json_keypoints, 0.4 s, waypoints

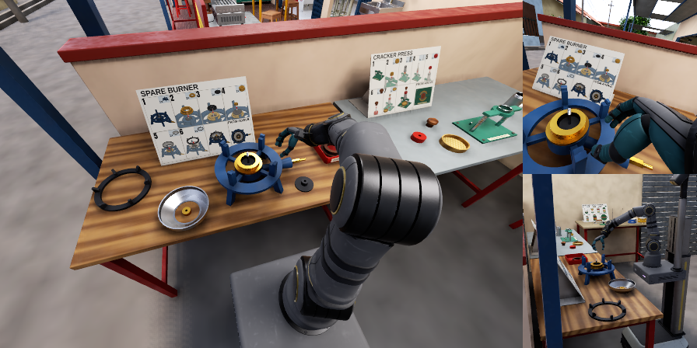R 467 -55 999, 7 54 -84, 100 -10 2, 40, tips 13 13 104, 18 65 105, 4 66 105. Base. Camera 13 138 1456, 62 -17 -77, -27 -96 0
{"arm": {"points": [458.4, -119.9, 1100.2, 437.0, -52.6, 998.7, 496.5, -58.4, 999.9], "thumb": [12.8, 13.2, 104.3], "index": [18.0, 65.2, 105.1], "middle": [3.9, 66.0, 105.1]}, "base": [0.0, 0.0, 0.000]}

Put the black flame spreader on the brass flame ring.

{"arm": {"points": [438.0, -166.7, 1085.6, 406.4, -135.2, 970.3, 463.1, -117.7, 974.9], "thumb": [12.6, 13.5, 104.2], "index": [18.0, 65.3, 105.0], "middle": [3.9, 65.8, 105.0]}, "base": [-0.1, 0.1, 0.000]}
